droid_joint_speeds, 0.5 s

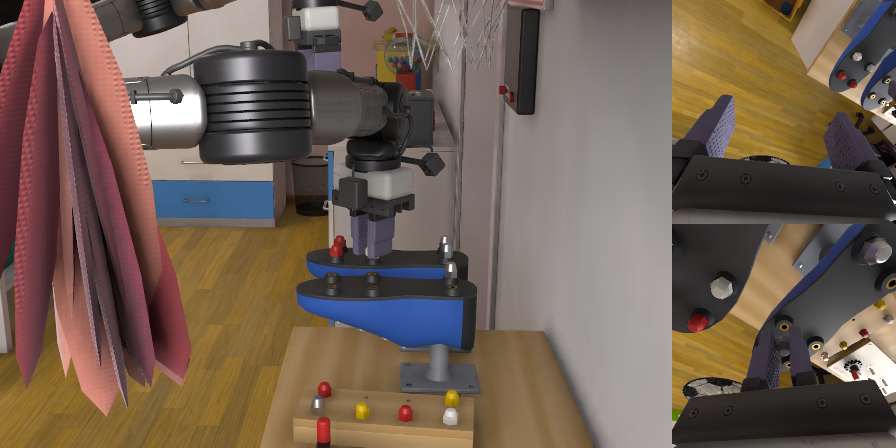R joints 93 11 -100 77 95 -82 -153, 575 6 175, 0 0 -100, 62 -79 0, 14. L joints 111 50 -95 94 104 -97 -129, 545 296 362, 5 -4 -100, 13 -99 4, 94. Torso joints 240. Camera 375 -1043 500, 14 95 -27, 99 -15 -1

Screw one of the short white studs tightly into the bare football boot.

[-0.05, 0.00, -0.02, -0.01, -0.04, 0.04, 0.00, 1.00, 0.00, 0.00, 0.00, 0.00, 0.00, 0.00, 0.00, 0.00, 0.000]
